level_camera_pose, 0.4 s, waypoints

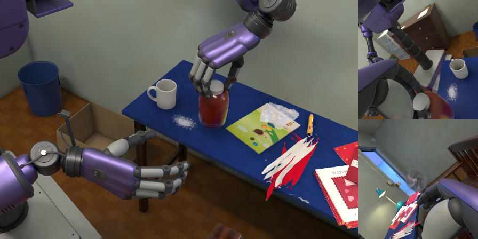R -17 926 874, 78 18 59, 60 0 -80, 139, tips 26 -1 218, 36 164 219, 7 165 219, -22 165 213, -48 167 187. L 146 881 1142, 0 100 -2, 99 0 11, 47, tips 26 -46 217, 38 -120 220, 7 -117 219, -22 -114 213, -48 -118 191. Camera 1132, 2 67 74, 100 -3 0
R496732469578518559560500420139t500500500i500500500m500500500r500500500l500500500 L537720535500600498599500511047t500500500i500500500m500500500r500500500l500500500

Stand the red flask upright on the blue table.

R495731468578517560561500420140t500499500l500501500 L540730563500600500599500511031t504468491i499523494m501509497
